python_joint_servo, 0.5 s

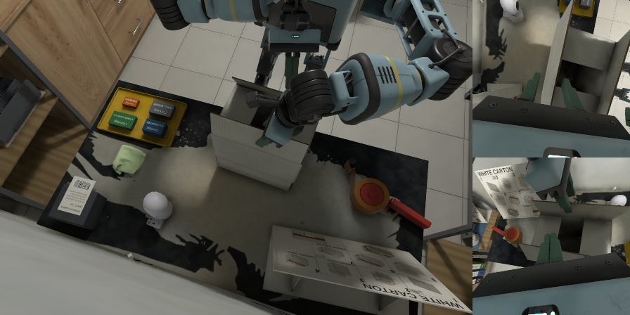R joints 114 2 -73 112 52 -98 76, 443 113 1128, 64 29 -71, 42 -91 1, 0. L joints 121 30 -86 81 108 -82 -35, 570 104 1083, 3 -36 -93, -100 -7 0, 44. Torso joints 440. Base. Camera 901 200 1727, -35 -19 -92, -43 90 -2
right.servo_j([1.988, 0.034, -1.276, 1.948, 0.911, -1.716, 1.324])
right.gripper.move(0.000)
left.servo_j([2.116, 0.531, -1.495, 1.411, 1.881, -1.437, -0.603])
left.gripper.move(0.044)
torso.move(0.440)
base.move(0.000, 0.000, 0.000)

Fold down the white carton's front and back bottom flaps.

right.servo_j([1.986, 0.034, -1.278, 1.947, 0.910, -1.714, 1.324])
right.gripper.move(0.005)
left.servo_j([2.091, 0.538, -1.520, 1.425, 1.867, -1.395, -0.610])
